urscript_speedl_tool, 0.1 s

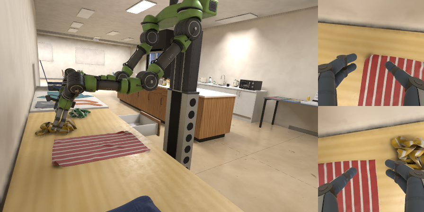R -624 295 1077, -33 93 -18, -49 0 87, 60, tips 0 -39 145, 12 37 147, -12 39 147. L -468 295 790, -31 93 -20, -54 0 84, 59, tips 0 39 146, 12 -37 146, -12 -38 146. Base. Camera 1309, 2 21 98, 100 -7 0

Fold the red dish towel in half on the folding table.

speedl(in_tool([-0.029, -0.003, 0.071, 0.00, 0.00, 0.00]), a=5) # right
rq_move(134) # right
set_thumb([0.000, 0.000, 0.000]) # right
set_index([0.000, 0.000, 0.000]) # right
set_middle([0.000, 0.000, 0.000]) # right
speedl(in_tool([-0.027, 0.007, 0.072, 0.00, 0.00, 0.00]), a=5) # left
rq_move(134) # left
set_thumb([0.000, 0.000, 0.000]) # left
set_index([0.000, 0.000, 0.000]) # left
set_middle([0.000, 0.000, 0.000]) # left
set_base([0.000, 0.000, 0.00])
